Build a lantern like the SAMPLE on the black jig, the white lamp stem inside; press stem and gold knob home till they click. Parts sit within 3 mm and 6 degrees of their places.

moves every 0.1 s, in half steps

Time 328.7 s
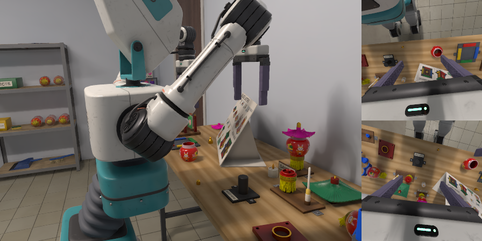C513 R552539468500600500465500594128e531485397 L504547514500600500465500594128e447492561

R500500500500500500460
R504508498500500500460
R512518494500500500460
R527538487
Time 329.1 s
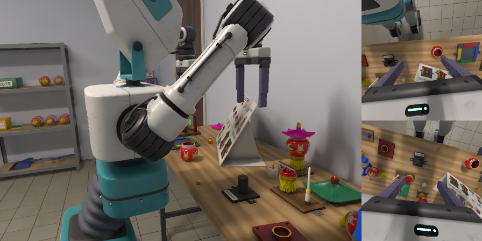C513 R554541467500600500465500594109e532485396 L504547514500600500465500594128e447492561

R541560481500500500465
R551578478
R556586474e530532480
R557590473e529534481
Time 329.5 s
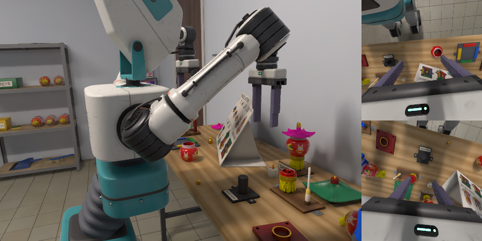C513 R566559462500600500465500594074e539492392 L504547514500600500465500594128e447492561

R557590473e530540483
R557592473e530542487
R555592476
R544586480
